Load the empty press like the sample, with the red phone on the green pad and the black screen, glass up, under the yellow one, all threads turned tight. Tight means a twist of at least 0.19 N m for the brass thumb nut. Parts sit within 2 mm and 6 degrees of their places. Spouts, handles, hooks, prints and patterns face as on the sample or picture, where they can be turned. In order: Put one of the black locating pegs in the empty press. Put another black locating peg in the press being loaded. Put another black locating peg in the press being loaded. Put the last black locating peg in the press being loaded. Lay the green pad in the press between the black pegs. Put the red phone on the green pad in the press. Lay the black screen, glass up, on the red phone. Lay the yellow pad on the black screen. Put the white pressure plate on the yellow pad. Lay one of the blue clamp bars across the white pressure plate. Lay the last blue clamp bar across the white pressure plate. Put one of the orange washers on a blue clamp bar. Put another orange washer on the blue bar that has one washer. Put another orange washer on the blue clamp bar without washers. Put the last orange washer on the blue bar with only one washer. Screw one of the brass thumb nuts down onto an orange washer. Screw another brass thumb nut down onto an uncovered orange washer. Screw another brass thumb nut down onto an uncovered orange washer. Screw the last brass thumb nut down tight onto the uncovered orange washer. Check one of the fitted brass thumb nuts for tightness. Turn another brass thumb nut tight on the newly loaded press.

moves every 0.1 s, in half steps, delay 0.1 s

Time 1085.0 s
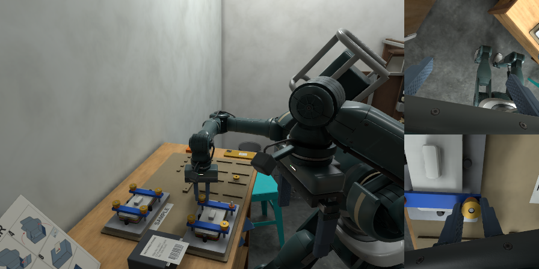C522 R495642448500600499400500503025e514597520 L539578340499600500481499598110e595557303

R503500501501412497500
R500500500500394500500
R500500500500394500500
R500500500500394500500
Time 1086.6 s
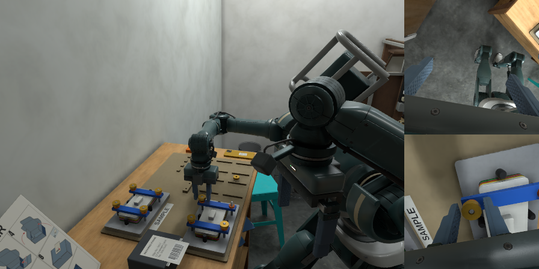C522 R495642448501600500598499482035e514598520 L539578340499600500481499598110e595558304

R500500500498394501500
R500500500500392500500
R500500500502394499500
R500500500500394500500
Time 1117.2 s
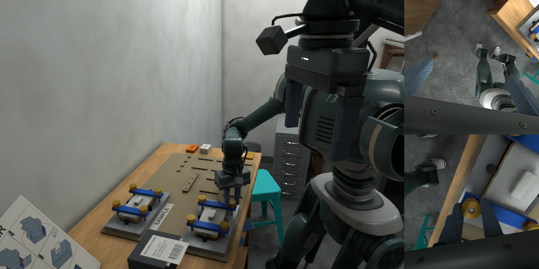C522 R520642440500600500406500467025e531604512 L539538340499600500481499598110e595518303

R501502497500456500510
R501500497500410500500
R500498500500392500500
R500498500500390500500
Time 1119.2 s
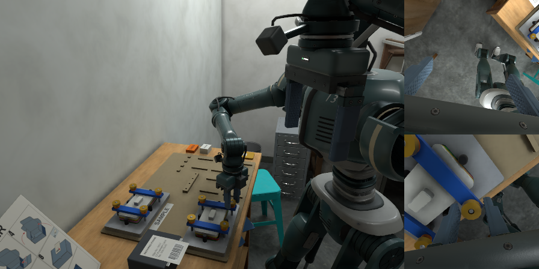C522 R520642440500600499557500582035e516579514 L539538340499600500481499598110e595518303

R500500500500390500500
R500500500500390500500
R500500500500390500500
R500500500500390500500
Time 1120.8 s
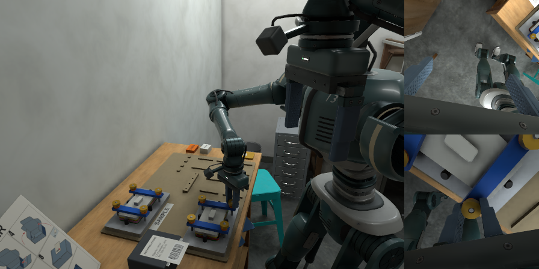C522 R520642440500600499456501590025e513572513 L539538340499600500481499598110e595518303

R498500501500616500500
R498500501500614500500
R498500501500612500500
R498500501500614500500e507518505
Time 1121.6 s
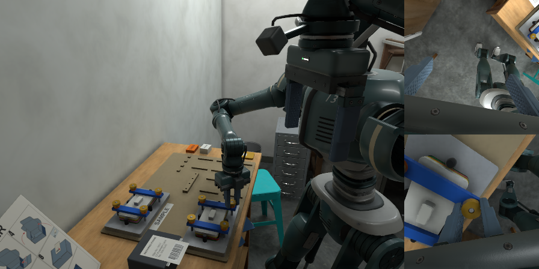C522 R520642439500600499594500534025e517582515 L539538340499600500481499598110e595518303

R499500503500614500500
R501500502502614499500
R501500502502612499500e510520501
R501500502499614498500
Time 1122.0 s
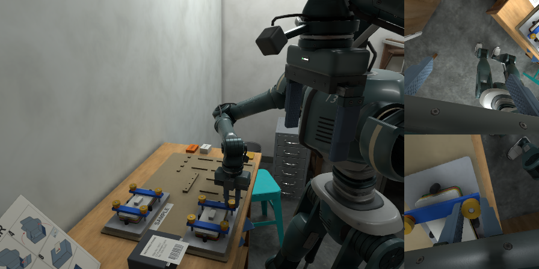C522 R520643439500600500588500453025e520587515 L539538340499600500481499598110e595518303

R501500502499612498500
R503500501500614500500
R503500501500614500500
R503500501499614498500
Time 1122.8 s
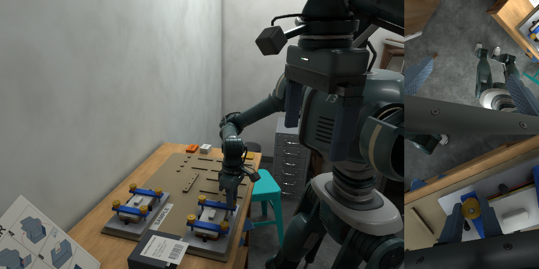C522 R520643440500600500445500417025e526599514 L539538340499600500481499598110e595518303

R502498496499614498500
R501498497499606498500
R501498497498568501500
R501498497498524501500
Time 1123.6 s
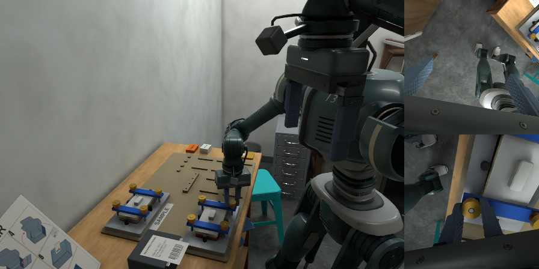C522 R520643440500600500404500472027e531605512 L539538340499600500481500598110e595518303

R501500497500388500500
R500500500500386500500
R499500503500388500500
R500500500500388500500
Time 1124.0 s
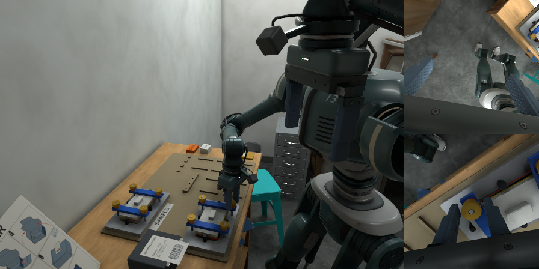C522 R520642440500600499456500410036e526598514 L539538340499600500481499598110e595518303

R500500500500388500500
R500500500500388500500
R500500500500386500500
R500500500500386500500
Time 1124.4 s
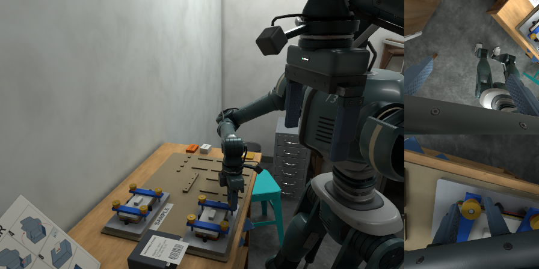C522 R520643440500600499527499404036e523594515 L539538340499600500481499598110e595518303

R501500502500386500500
R500500500500390500500
R500500500500388500500
R498500501500386500500
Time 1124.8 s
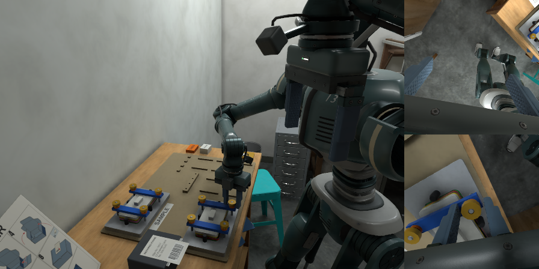C522 R520643440501600500589499455036e520588515 L539538340499600500481499598110e595518303

R499500503500388500500
R501500502500388500500
R500500500498386501500
R500500500498388501500
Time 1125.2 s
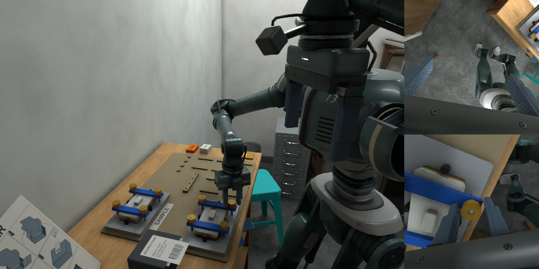C522 R520643440500600500593500536036e517583515 L539538340499600500481499598110e595518303

R500500500500388500500
R500500500500388500500e487470494
R500500500500386500500
R500500500500386500500
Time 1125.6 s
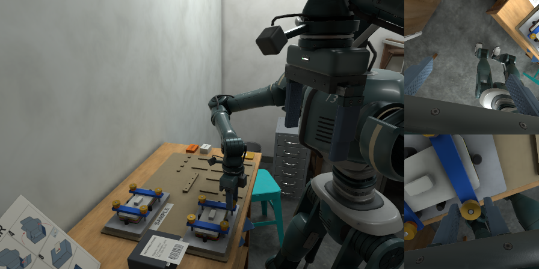C522 R520643440500600499536501593036e515578514 L539538340499600500481499598110e595518303

R500500500500388500500
R500500500501388502500
R500500500501386502500
R500500500500388500500
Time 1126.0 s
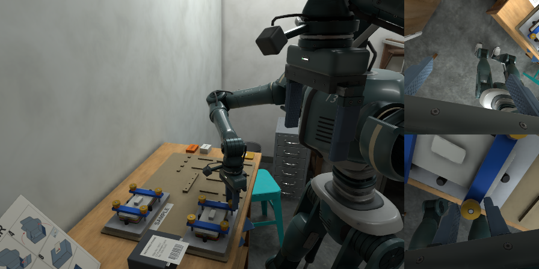C522 R520643440500600500455500589036e513573513 L539538340499600500481499598110e595518303

R500500500500386500500
R500500500500396500487
R500500500500434500500
R500500500500484500500
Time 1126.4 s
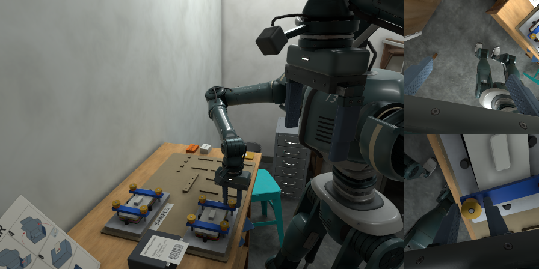C522 R520643440500600499405500532031e512568512 L539538340499600500481499598110e595518303

R500500500500544500500
R500500500500590500500
R500500500500608500500
R500500500500612500500
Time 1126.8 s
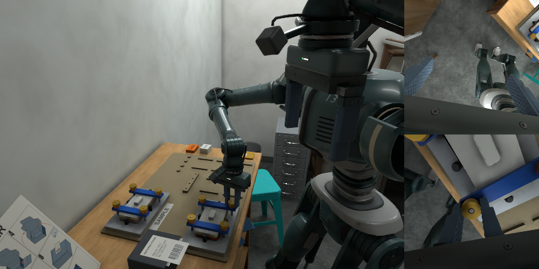C522 R520643440500600499425500566025e512570512 L539538340499600500481499598110e595518303

R500500500500614500500e505516504
R498500501499614498500
R498500501499612498500
R498500501500614500500
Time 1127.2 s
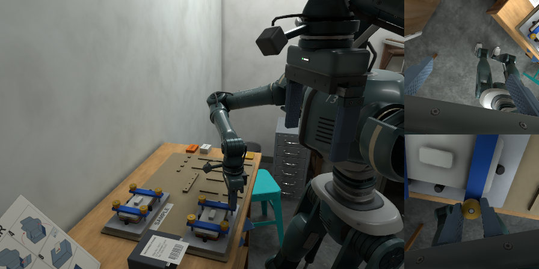C522 R520643440500600499498501600025e514574513 L539538340499600500481499598110e595518304

R498500501500614500500
R498500501500612500500
R499500503500614500500
R499500503500616500500
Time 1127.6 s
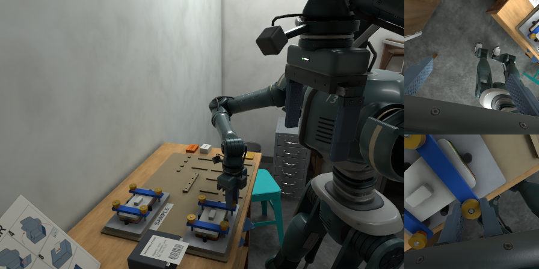C522 R520643439500600499573500569025e516579514 L539538340499600500481499598110e595518304

R499500503500616500500
R499500503499614498500e510518501
R501500502499612498500
R501500502500612500500
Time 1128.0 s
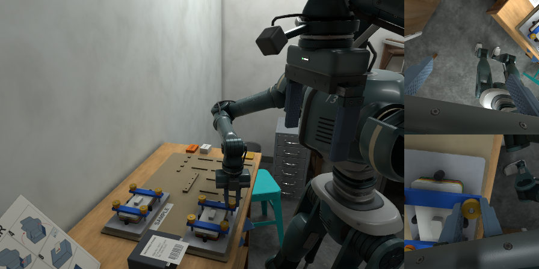C522 R520643439500600499598500481025e519585515 L539538340499600500481499598110e595518304

R501500502502614499500
R501500502501612497500
R501500502499612498500
R503500501500612500500
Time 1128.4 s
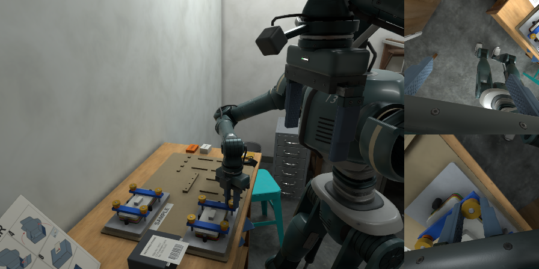C522 R520643440500600499561499420025e521590515 L539538340499600500481499598110e595518304

R503500501500614500500
R502500499499612498500e514522497
R502500499499612498500
R502500499499614498500
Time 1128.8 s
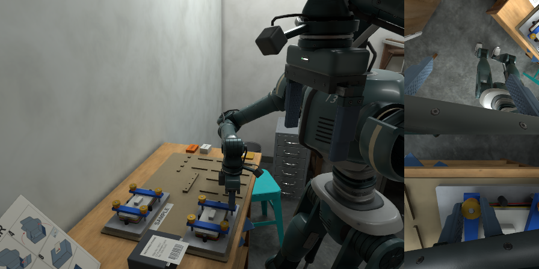C522 R520643440500600500471500404025e525597514 L539538340499600500481499598110e595518304

R502498499499612498500
R502498499500614500500
R501498497500614500500
R501498497499606498500
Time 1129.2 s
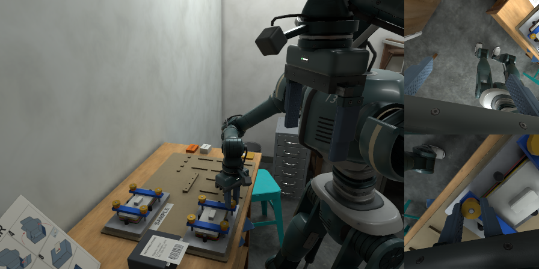C522 R520643440500600500414500448025e529602513 L539538340499600500481499598110e595518304

R501498497497566499500
hold
R501498497500504500500
hold
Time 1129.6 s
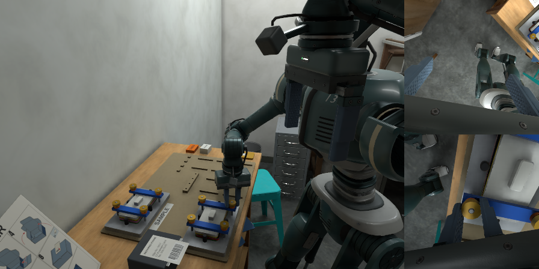C522 R520643440500600500401500486025e532606512 L539538340499600500481499598110e595518304

hold
R501498497500454500510
R501498497500412500500
R501500497500394500500
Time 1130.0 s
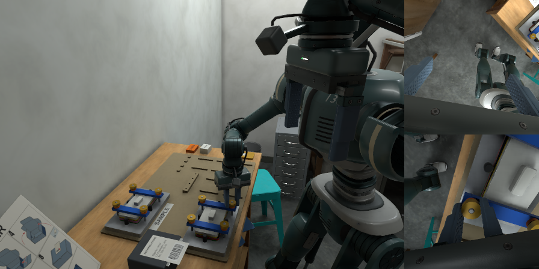C522 R520643440500600500406500465030e531605512 L539538340499600500481500598110e595518304

R500500500500394500500
R499500503500394500500
R500500500500394500500
R500500500500394500500
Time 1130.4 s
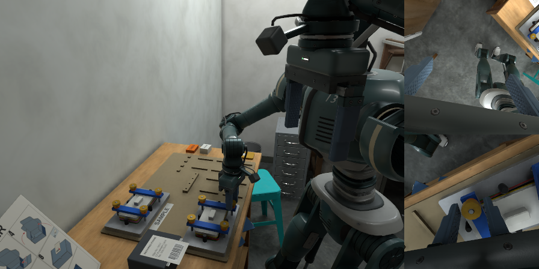C522 R520643440500600500467500406035e525597514 L539538340499600500481499598110e595518303

R498500501500394500500
R501500502500396500500
R500500500500396500500
R500500500500394500500
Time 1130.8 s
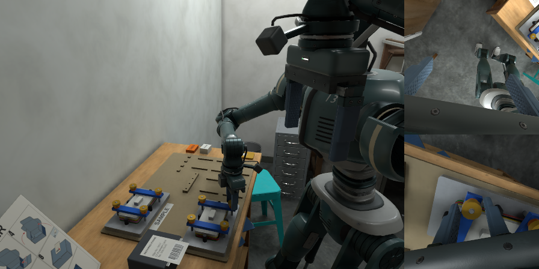C522 R520643440500600500543500410035e522592515 L539538340499600500481499598110e595518304

R500500500500394500500
R500500500500396500500
R500500500500394500500
R501500502500394500500
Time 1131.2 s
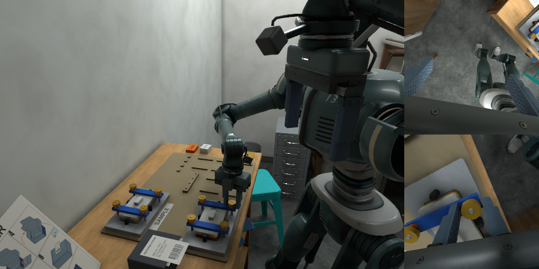C522 R520643440500600500590500457035e520588515 L539538340499600500481499598110e595518304

R500500500500396500500
R500500500500396500500
R500500500500394500500
R500500500500394500500e488472500
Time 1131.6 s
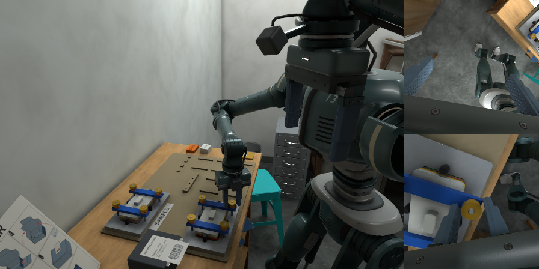C522 R520643440500600500594500533035e517583514 L539538340499600500481499598110e595518304

R500500500500396500500
R500500500500396500500
R500500500500394500500
R500500500500394500500
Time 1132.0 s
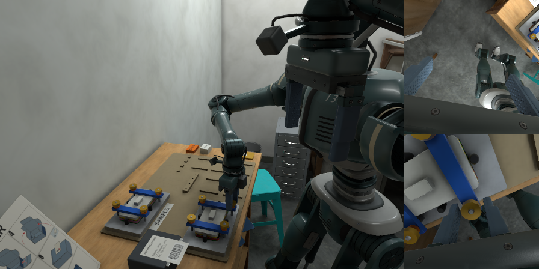C522 R520643440500600500534500594035e515577514 L539538340499600500481499598110e595518303

R501500502500396500500
R500500500500396500500
R498500501500394500500
R498500501500394500500
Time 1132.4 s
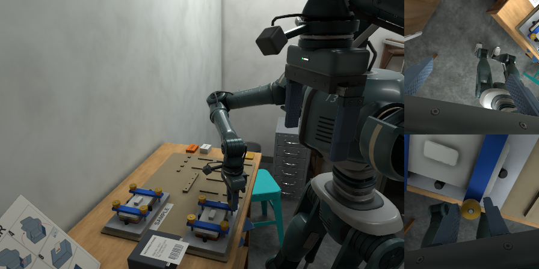C522 R520643440500600499458501591035e513572513 L539538340499600500481499598110e595518303

R500500500500396500500
R502500499500394500500
R500498500500402500484
R500500500500438500500
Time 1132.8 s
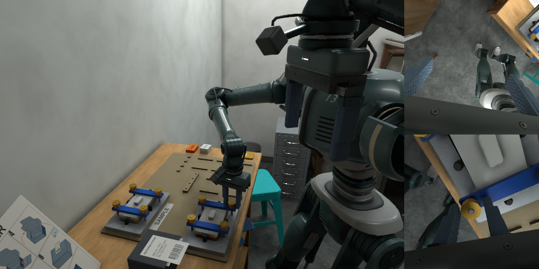C522 R520643440500600499411501545035e512569512 L539538340499600500481499598110e595518303

R500500500500484500500
R500502500500540500500
R500502500500582500500
R501502502500602500500
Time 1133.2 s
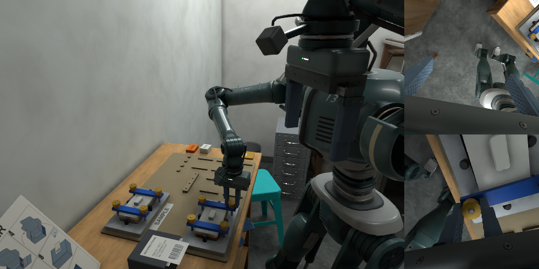C522 R520643440500600499412501547025e512568512 L539538340499600500481499598110e595518303

R500502500500606500500e505516504
R500502500502604499500
R500502500502606499500
R498502501500606500500
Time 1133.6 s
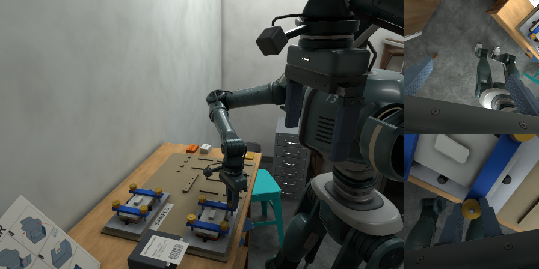C522 R520643440500600500469500595025e513572513 L539538340499600500481499598110e595518303

R498502501500604500500
R498502501499604498500
R498502501499604498500
R498504501500604500500
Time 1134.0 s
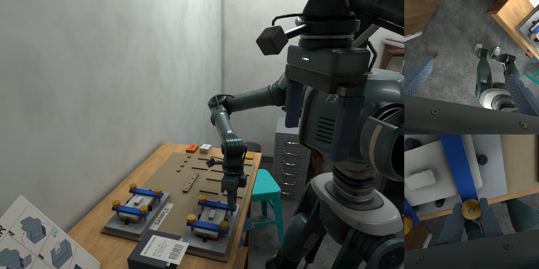C522 R520643439500600499545500589025e515577514 L539538340499600500481499598110e595518303

R499506503500600500500e508518502
R501508502500584500500
R501510502500566500500
R501512502500556500500
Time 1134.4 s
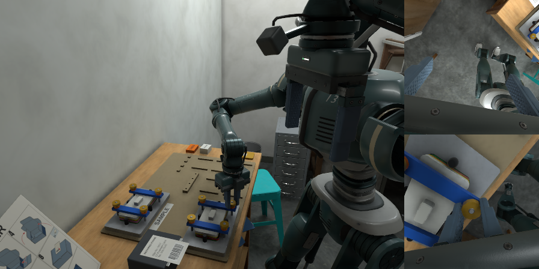C522 R520643439500600499592500538025e517582514 L539538340499600500481499598110e595518304

R501512502500552500500
R501512502500552500500
R501512502499552498500
R501512502499550498500
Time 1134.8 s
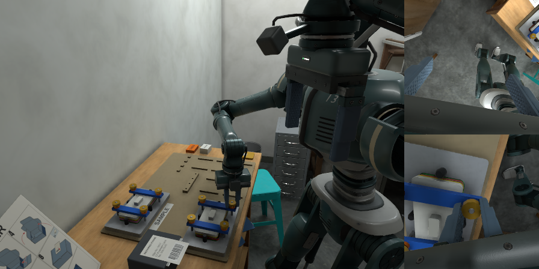C522 R520643440500600500600500506025e518584515 L539538340499600500481499598110e595518304

R501510502500550500500
R501510502502552499500
R501510502502552499500
R501510502500552500500
